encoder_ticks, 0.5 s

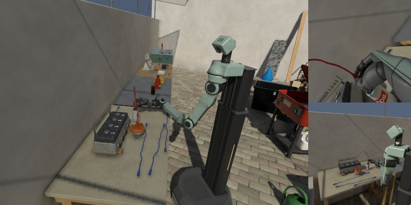R joints 57 17 94 74 -55 25, 607 -390 174, 85 53 -2, 53 -85 2, 10, tips 19 39 149, 31 68 150, 8 68 150, -14 51 68. Torso joints 593. Base. Camera 887 1122 870, -26 -88 -40, -96 27 4
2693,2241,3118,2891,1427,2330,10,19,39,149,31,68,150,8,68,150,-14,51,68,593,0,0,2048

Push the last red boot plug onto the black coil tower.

2691,2237,3117,2889,1435,2327,0,21,60,142,29,57,146,8,59,145,-13,51,68,593,0,0,2048
